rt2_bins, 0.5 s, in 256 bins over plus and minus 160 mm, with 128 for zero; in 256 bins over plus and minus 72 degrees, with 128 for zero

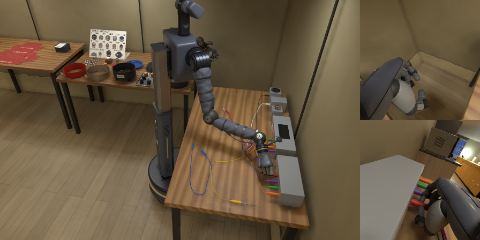R 269 -787 880, 13 -49 -86, -49 -78 37, 0, tips 15 36 105, 18 57 108, 6 45 63, -10 43 56, -22 42 51. L 439 350 1025, 14 -31 -94, -91 -42 0, 12, tips 17 -27 107, 17 -66 108, 6 -44 74, -10 -40 66, -21 -39 60. Base. Camera -518 -1590 2032, 25 76 -60, 95 -32 -1

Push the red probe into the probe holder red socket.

0 131 127 129 128 128 128 255 128 128 128 128 128 128 128 128 128 128 128 128 128 128 128 128 128 128 128 128 128 222 128 128 128 128 128 128 128 128 128 128 128 128 128 128 128 128 128 128
